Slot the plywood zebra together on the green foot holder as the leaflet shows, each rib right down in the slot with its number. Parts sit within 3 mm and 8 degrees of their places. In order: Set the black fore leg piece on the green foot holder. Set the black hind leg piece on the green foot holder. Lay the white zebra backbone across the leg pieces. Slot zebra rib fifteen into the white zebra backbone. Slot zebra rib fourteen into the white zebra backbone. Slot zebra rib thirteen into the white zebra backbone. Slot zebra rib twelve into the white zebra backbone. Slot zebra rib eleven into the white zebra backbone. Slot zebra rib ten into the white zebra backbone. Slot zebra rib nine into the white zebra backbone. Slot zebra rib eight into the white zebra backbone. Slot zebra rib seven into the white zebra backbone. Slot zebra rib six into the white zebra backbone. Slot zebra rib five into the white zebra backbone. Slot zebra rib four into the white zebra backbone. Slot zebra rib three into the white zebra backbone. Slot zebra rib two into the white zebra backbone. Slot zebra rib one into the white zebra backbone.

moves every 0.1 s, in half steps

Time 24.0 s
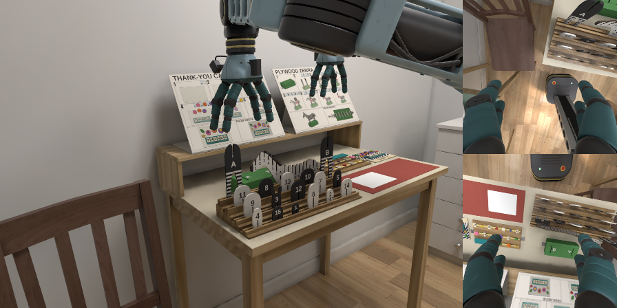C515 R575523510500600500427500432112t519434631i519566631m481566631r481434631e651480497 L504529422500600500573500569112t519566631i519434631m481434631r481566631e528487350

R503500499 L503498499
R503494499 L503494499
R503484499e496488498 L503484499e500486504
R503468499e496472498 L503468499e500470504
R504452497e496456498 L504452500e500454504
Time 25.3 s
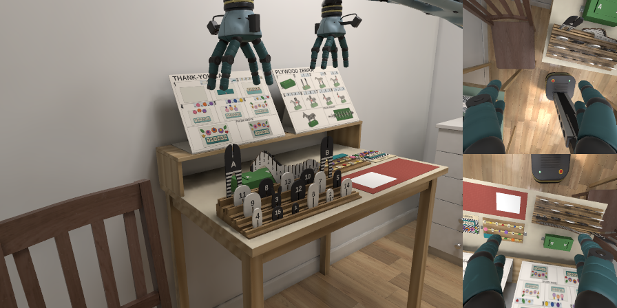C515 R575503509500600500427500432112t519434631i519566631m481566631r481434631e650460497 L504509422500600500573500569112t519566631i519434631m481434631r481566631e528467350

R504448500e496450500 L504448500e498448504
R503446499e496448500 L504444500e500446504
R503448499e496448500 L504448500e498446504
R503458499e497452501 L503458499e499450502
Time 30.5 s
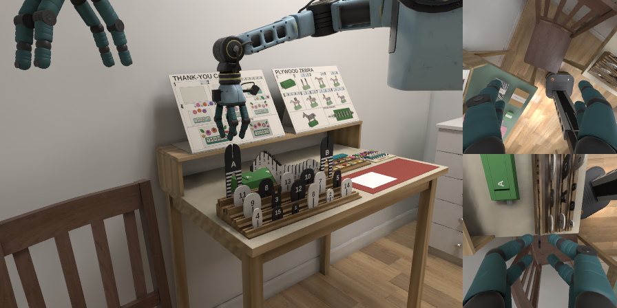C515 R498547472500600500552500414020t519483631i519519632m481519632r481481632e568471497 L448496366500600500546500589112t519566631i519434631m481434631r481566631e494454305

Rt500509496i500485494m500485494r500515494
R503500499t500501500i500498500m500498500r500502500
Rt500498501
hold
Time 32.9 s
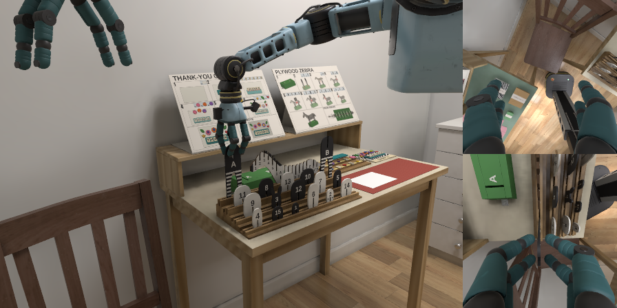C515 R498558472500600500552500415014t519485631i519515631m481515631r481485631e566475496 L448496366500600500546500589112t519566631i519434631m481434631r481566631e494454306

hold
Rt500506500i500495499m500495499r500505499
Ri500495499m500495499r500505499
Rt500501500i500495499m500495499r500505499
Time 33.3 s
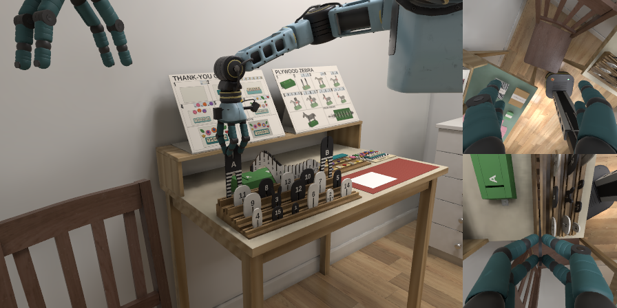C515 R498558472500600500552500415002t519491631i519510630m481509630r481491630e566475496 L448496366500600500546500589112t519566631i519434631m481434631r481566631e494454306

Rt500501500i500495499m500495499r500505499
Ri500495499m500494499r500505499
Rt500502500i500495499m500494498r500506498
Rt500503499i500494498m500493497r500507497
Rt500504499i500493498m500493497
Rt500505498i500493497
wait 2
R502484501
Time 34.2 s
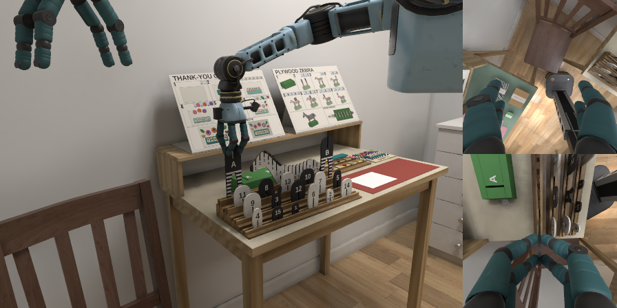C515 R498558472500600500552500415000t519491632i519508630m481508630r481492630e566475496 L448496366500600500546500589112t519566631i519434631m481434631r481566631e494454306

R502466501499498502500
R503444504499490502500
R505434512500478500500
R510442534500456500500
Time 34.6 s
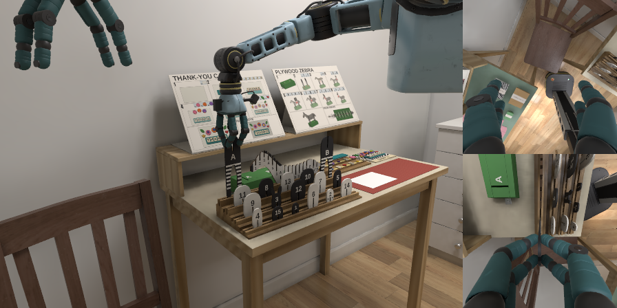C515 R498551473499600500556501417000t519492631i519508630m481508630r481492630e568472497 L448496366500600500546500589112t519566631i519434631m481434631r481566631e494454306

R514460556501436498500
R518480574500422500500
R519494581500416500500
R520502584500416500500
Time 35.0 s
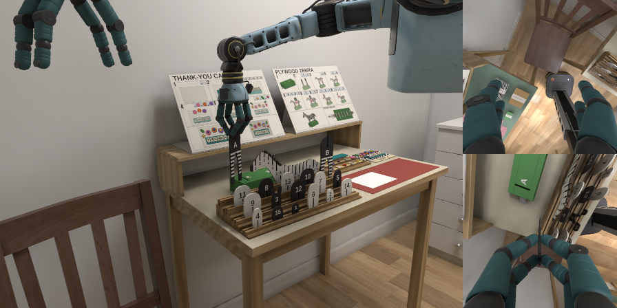C515 R500546483499600500583500445000t519492631i519508630m481508630r481492630e573471501 L448496366500600500546500589112t519566631i519434631m481434631r481566631e494454306

R519506581503416499500
R519510581503416499500e520504510
R519512581502414501500
R519514581502414501500
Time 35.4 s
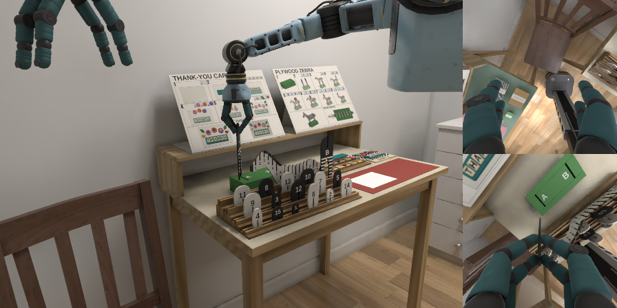C515 R503547497500600500599500490000t519492631i519508630m481508630r481492630e577472503 L448496366500600500546500589112t519566631i519434631m481434631r481566631e494454305

R518516579502414501500
R518518574502420501500
R516518566502428501500
R514520552502440501500
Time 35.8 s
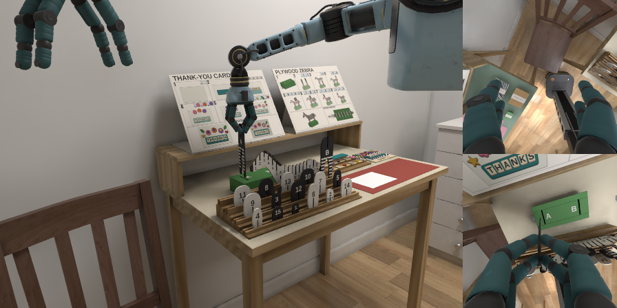C515 R505550509499600500594501535000t519492631i519508630m481508630r481492630e580474504 L448496366500600500546500589112t519566631i519434631m481434631r481566631e494454305

R511518537502454501500
R507512521500472500500
R504504509500486500500
R504500502
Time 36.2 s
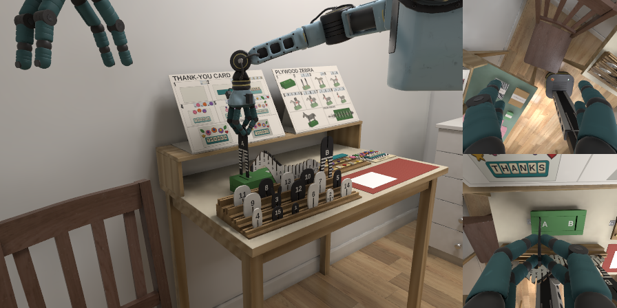C515 R507553514499600500584500554000t519492631i519508630m481508630r481492630e580476504 L448496366500600500546500589112t519566631i519434631m481434631r481566631e494454305

hold
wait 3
R500498500499500502500
R500502500
R503504499
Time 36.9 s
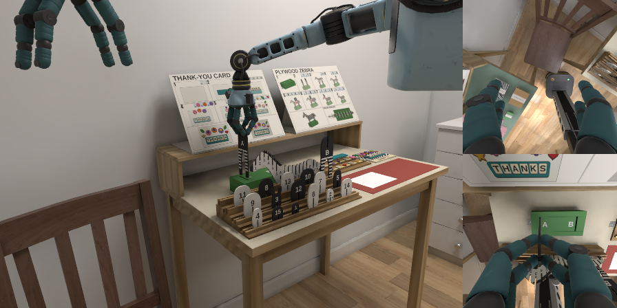C515 R506553515499600500584501554000t519492631i519508630m481508630r481492630e580476504 L448496366500600500546500589112t519566631i519434631m481434631r481566631e494454305

R503508499
R503510499
R503512499
R503514499
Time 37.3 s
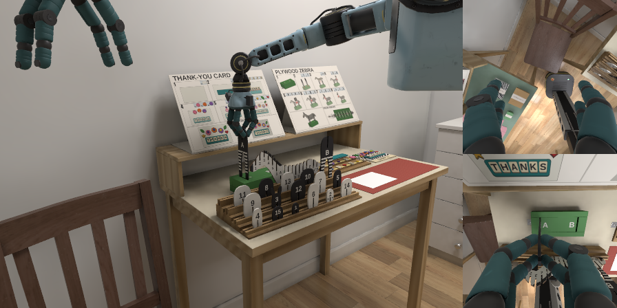C515 R506555515499600500584501554000t519492631i519508630m481508630r481492630e580477504 L448496366500600500546500589112t519566631i519434631m481434631r481566631e494454305

R503514499
R503514499
R503514499
R504514497
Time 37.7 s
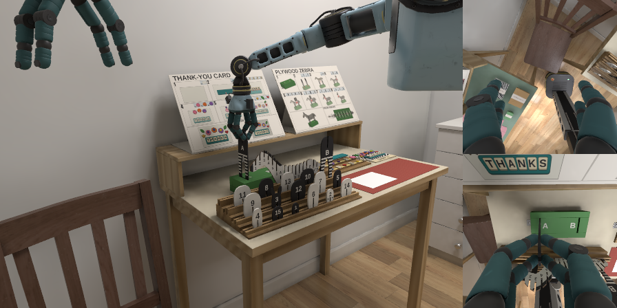C515 R506557515499600500584501554000t519492631i519508630m481508630r481492630e580478504 L448496366500600500546500589112t519566631i519434631m481434631r481566631e494454305

R504514497
R503512499
R503512499
R501512498
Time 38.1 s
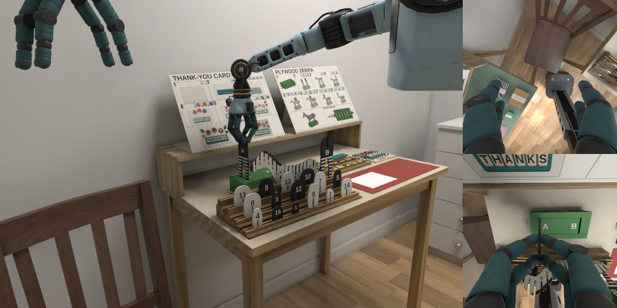C515 R507560515499600500584501554000t519492631i519508630m481508630r481492630e579479504 L448496366500600500546500589112t519566631i519434631m481434631r481566631e494454305

R501514498
R503514499
hold
hold
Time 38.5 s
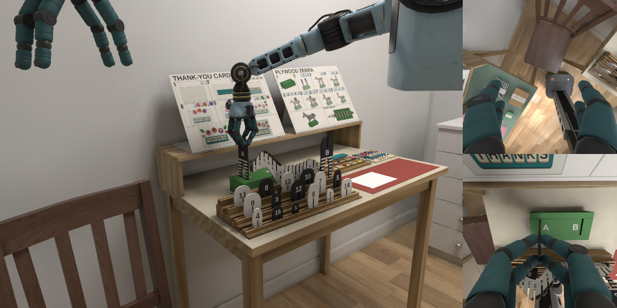C515 R506562514499600500584501554000t519492631i519508630m481508630r481492630e579480503 L448496366500600500546500589112t519566631i519434631m481434631r481566631e494454305

R503500499
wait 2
Rt500500499i500498499m500497499r500503499
Rt500500499i500499500m500499500r500501500
Rt500499500i500501500m500501500r500499500
Rt500498500i500503500m500503500r500497500
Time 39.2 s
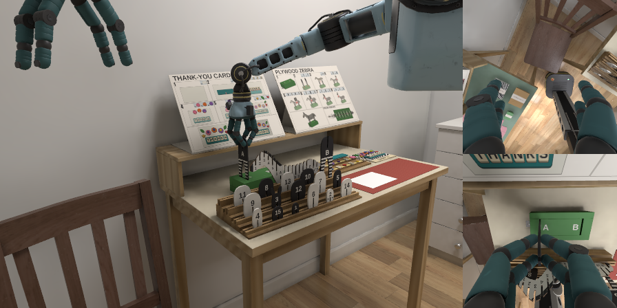C515 R506562514499600500584501554002t519490631i519508631m481509631r481491631e579480503 L448496366500600500546500589112t519566631i519434631m481434631r481566631e494454305

Rt500495500i500505500m500505500r500495500
Rt500494500i500507500m500507500r500493500
Rt500496500i500505500m500504500r500496500
hold
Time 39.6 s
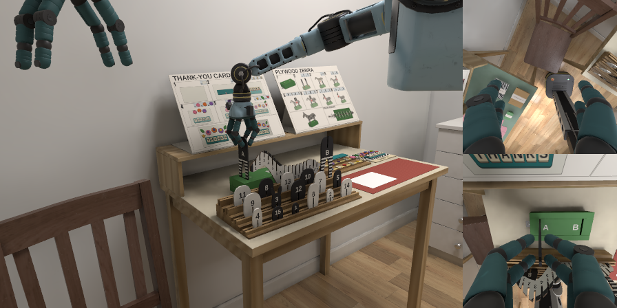C515 R506562514499600500584501554014t519484631i519515631m481515631r481485631e579480503 L448496366500600500546500589112t519566631i519434631m481434631r481566631e494454305

R503486499m500501500
R503466499
R511444496500506500500
R527432496500516500500
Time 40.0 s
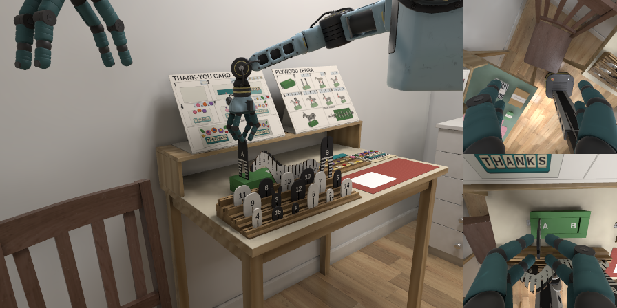C515 R507557514499600500585501553015t519484631i519515631m481515631r481485631e580478504 L448496366500600500546500589112t519566631i519434631m481434631r481566631e494454305

R557440493500536500500e560464524
R592462491500560500500
R621482487498578499500
R638496485498588499500
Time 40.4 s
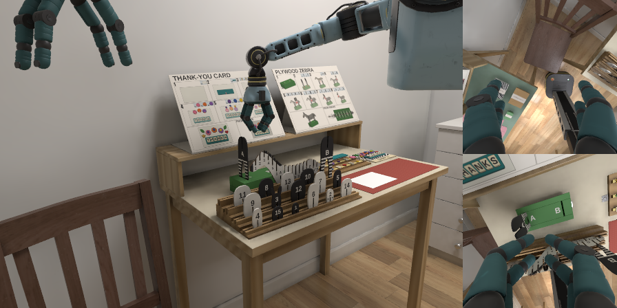C515 R521550513498600501597502523015t519484631i519515631m481515631r481485631e594473508 L448496366500600500546500589112t519566631i519434631m481434631r481566631e494454305

R640502484498592499500
R640504484496594498500
R640506484496594498500
R640506484496594498500
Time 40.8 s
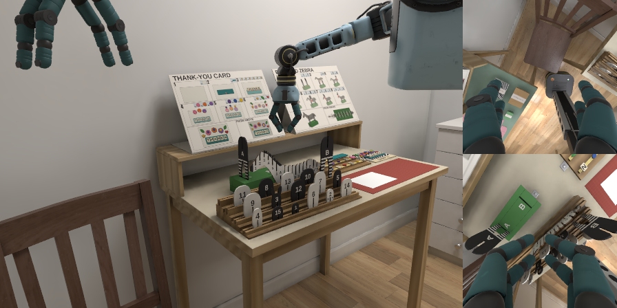C515 R544551511498600501596502471015t519484631i519515631m481515631r481485631e616474509 L448496366500600500546500589112t519566631i519434631m481434631r481566631e494454306

R636508484499590497500
R630508483499586497500
R617508485499576497500
R603508487496568498500e591510452
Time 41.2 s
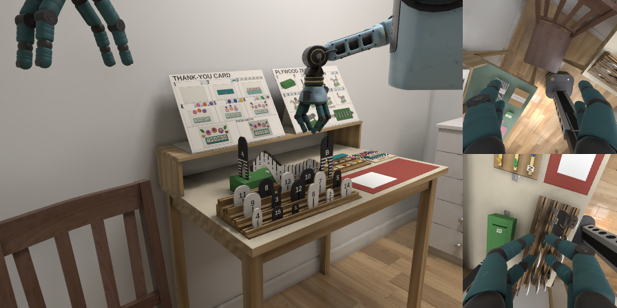C515 R565552508499600501572502430015t519484631i519515631m481515631r481485631e637476502 L448496366500600500546500589112t519566631i519434631m481434631r481566631e494454306

R581510490496554498500e571514457
R562512493498542499500e550510467
R541510494499528497500e531504480
Re514504489
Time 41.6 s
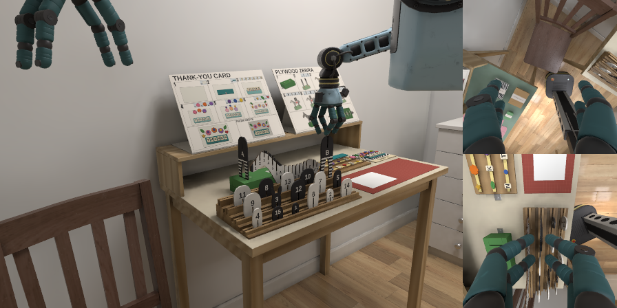C515 R574554507499600500554501416015t519484631i519515631m481515631r481485631e647477496 L448496366500600500546500589112t519566631i519434631m481434631r481566631e494454306

hold
R503500499500502500500
hold
hold
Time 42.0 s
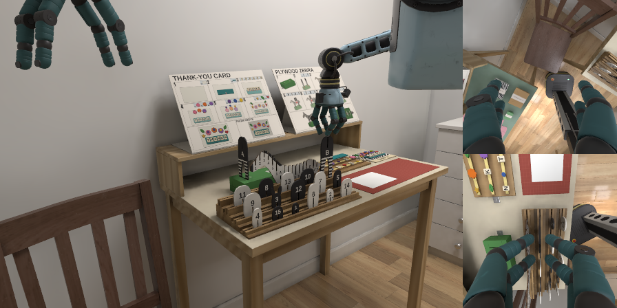C515 R575554507500600500552500415015t519484631i519515631m481515631r481485631e648478495 L448496366500600500546500589112t519566631i519434631m481434631r481566631e494454306

R501510498
R501522498
R501534498
R501538498
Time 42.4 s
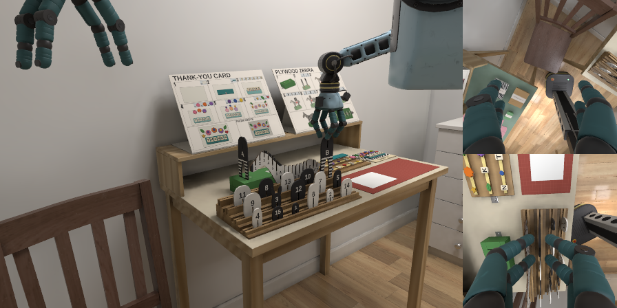C515 R575558507500600500552500415015t519484631i519515631m481515631r481485631e647478496 L448496366500600500546500589112t519566631i519434631m481434631r481566631e494454306

R501536498
R504530497
R504518497
hold
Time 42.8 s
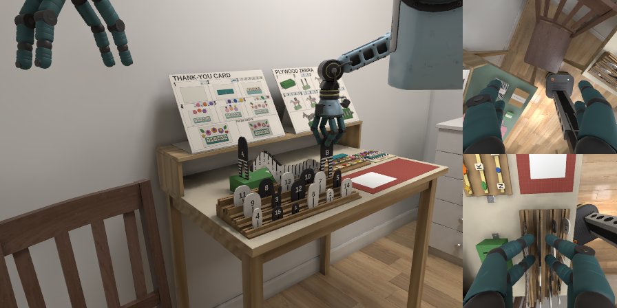C515 R575563507500600500552500415015t519484631i519515631m481515631r481485631e645477497 L448496366500600500546500589112t519566631i519434631m481434631r481566631e494454306

hold
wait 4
R499498497
hold
hold
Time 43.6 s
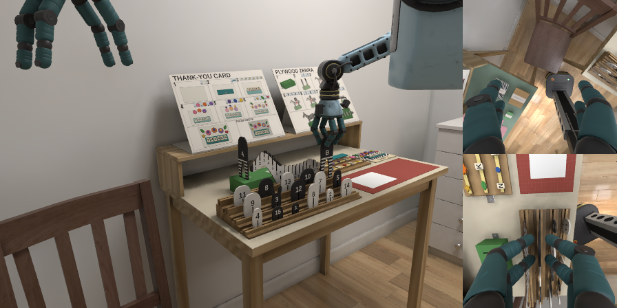C515 R575563507500600500552500415015t519484631i519515631m481515631r481485631e645477498 L448496366500600500546500589112t519566631i519434631m481434631r481566631e494454306

hold
hold
Rt500506500i500496500m500495500r500505500
hold
Rt500506500i500496500m500495500r500505500
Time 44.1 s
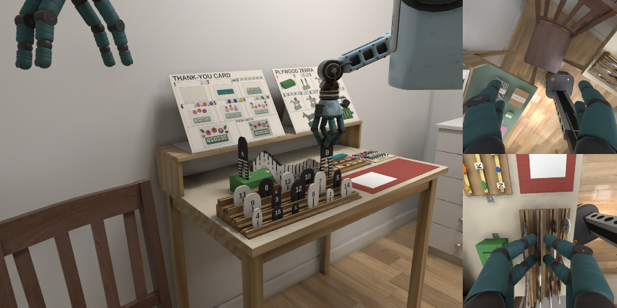C515 R575563507500600500552500415007t519489631i519512631m481512631r481488631e645477498 L448496366500600500546500589112t519566631i519434631m481434631r481566631e494454306

Ri500495500m500494499r500506499
Ri500495499m500494498r500506498
Ri500494499m500494498
Rt500502500i500493498m500493497r500507498
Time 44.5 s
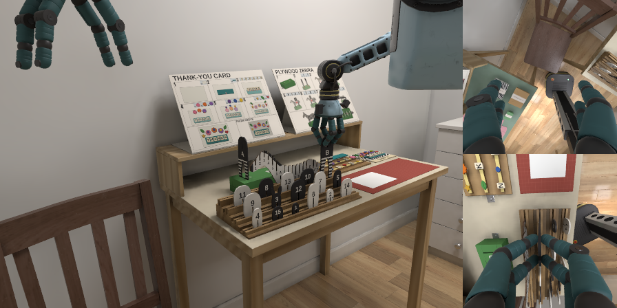C515 R575563507500600500552500415001t519491632i519508631m481508630r481491630e645477498 L448496366500600500546500589112t519566631i519434631m481434631r481566631e494454306

Rt500503499i500493497m500493497r500507497
Rt500504498i500493497m500493497
Rt500505498i500493497r500507497
Rt500505497
Rr500507497
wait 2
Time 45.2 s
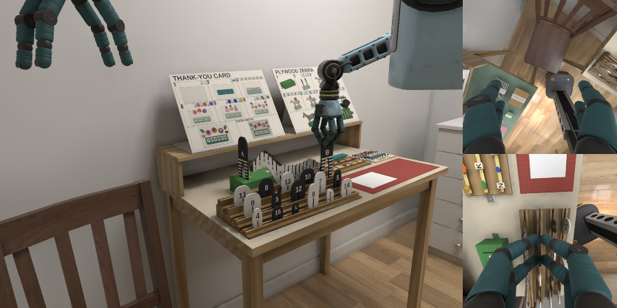C515 R575563507500600500552500415000t519492631i519508630m481508630r481492630e645477498 L448496366500600500546500589112t519566631i519434631m481434631r481566631e494454306

R501482498
R501462498
R501434498500488500500
R497414501500474500500
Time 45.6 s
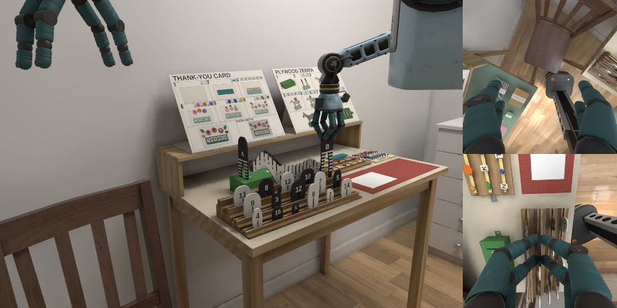C515 R575556507500600500555500416000t519492631i519508630m481508630r481492630e647477496 L448496366500600500546500589112t519566631i519434631m481434631r481566631e494454306

R487396507500450500500
R472390515500430500500
R446404531500416500500
R421430545500410500500
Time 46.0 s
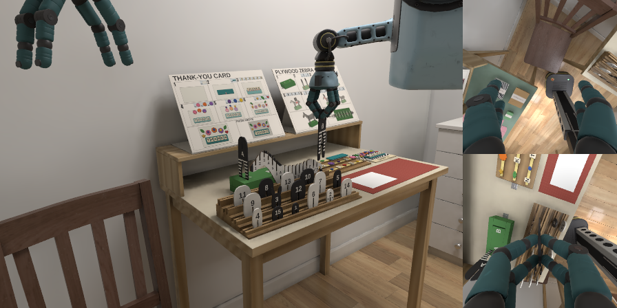C515 R569540510499600500582501443000t519492631i519508630m481508630r481492630e646476497 L448496366500600500546500589112t519566631i519434631m481434631r481566631e494454306

R404468557500408500500
R395502561500408500500
R395530561502408501500
R399546559502410501500
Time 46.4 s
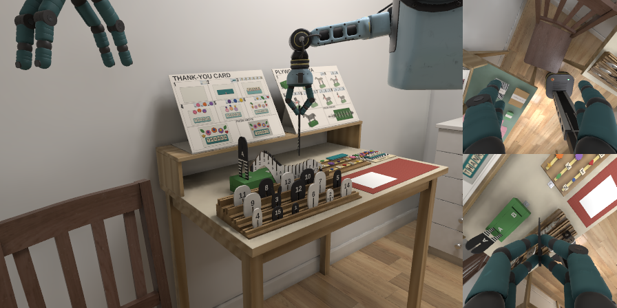C515 R552540521500600499600500491000t519492631i519508630m481508630r481492630e629474506 L448496366500600500546500589112t519566631i519434631m481434631r481566631e494454306

R406556553502414501500e387496528
R415558549501418503500e393498520
R427556542503428504500
R443552534503438504500
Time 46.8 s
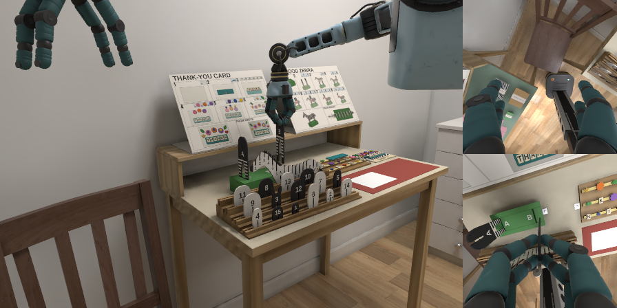C515 R538549529500600498593500536000t519492631i519508630m481508630r481492630e611474509 L448496366500600500546500589112t519566631i519434631m481434631r481566631e494454305

R459544524504452502500
R471536517504464502500
R484522510
R494510504501490503500
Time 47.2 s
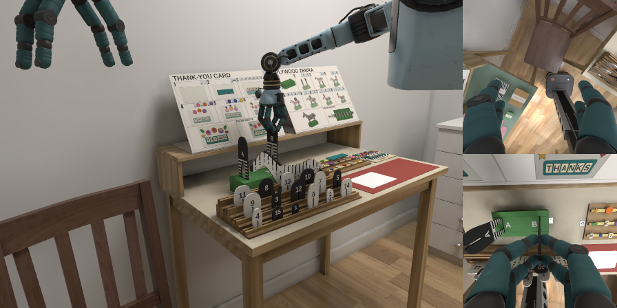C515 R533555532500600500585500553000t519492631i519508630m481508630r481492630e603475509 L448496366500600500546500589112t519566631i519434631m481434631r481566631e494454305

hold
hold
hold
hold
R503502499
